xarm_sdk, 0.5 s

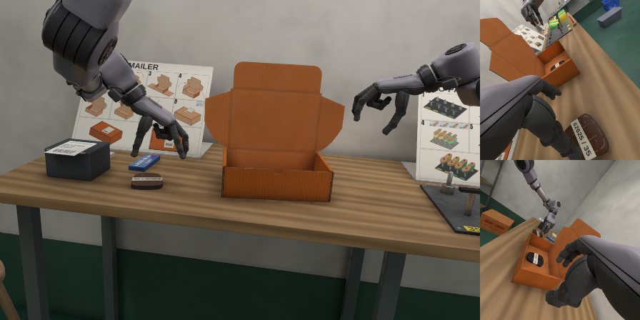R 344 -178 192, 11 32 -94, 32 89 34, 58, tips 15 10 124, 24 83 125, 5 83 125, -11 40 66, -27 38 59. L 378 326 81, 0 0 -100, -13 99 0, 96, tips 15 12 123, 26 -104 125, 5 -106 126, -11 -40 66, -27 -38 59. Base. Camera -601 171 371, 96 -4 -29, -3 -100 6
right.set_servo_cartesian([344.0, -177.8, 191.6, 160.2, -0.1, 160.4])
right.set_gripper_position(509)
right.move_thumb(15.0, 10.4, 124.3)
right.move_index(23.8, 82.8, 125.4)
right.move_middle(5.0, 83.0, 125.4)
right.move_ring(-11.3, 39.8, 66.4)
right.move_little(-27.1, 37.9, 59.2)
left.set_servo_cartesian([377.8, 325.5, 80.6, -179.9, -0.2, -172.6])
left.set_gripper_position(850)
left.move_thumb(15.4, 12.2, 123.0)
left.move_index(25.8, -104.0, 124.9)
left.move_middle(5.0, -106.4, 125.6)
left.move_ring(-11.3, -40.2, 66.0)
left.move_little(-27.1, -37.9, 59.5)
base.move(0.0, 0.0, 0.0)

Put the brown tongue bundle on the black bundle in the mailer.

right.set_servo_cartesian([344.1, -178.0, 191.6, 160.3, -0.1, 160.4])
right.set_gripper_position(508)
right.move_thumb(15.1, 10.4, 124.4)
right.move_index(23.9, 82.4, 125.4)
right.move_middle(5.0, 82.9, 125.5)
right.move_ring(-11.2, 39.8, 66.4)
right.move_little(-27.4, 37.8, 59.3)
left.set_servo_cartesian([376.6, 355.4, 68.0, -179.9, 0.3, -171.6])
left.set_gripper_position(847)
left.move_thumb(15.5, 12.3, 123.4)
left.move_index(26.4, -105.7, 124.7)
left.move_middle(5.0, -106.6, 125.6)
left.move_ring(-11.3, -40.2, 66.1)
left.move_little(-27.1, -37.9, 59.6)
base.move(0.0, 0.1, 0.0)
